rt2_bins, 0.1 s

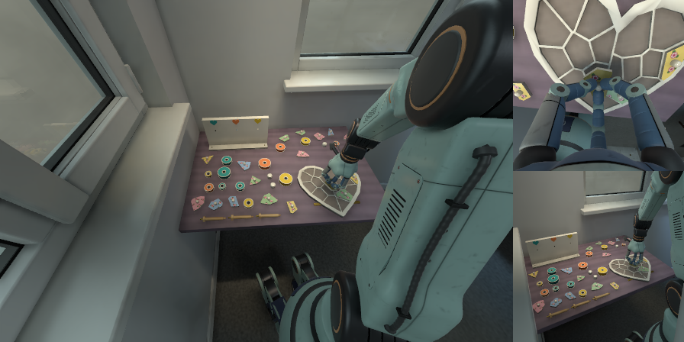R 303 -236 61, 1 0 -100, -61 -79 -1, 7, tips 0 -11 146, 10 6 146, -11 6 146. Base. Camera 52 184 632, 57 -21 -79, -35 -94 0

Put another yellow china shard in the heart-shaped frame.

0 128 128 126 128 128 128 255 128 128 128 128 128 128 128 128 128 128 128 128
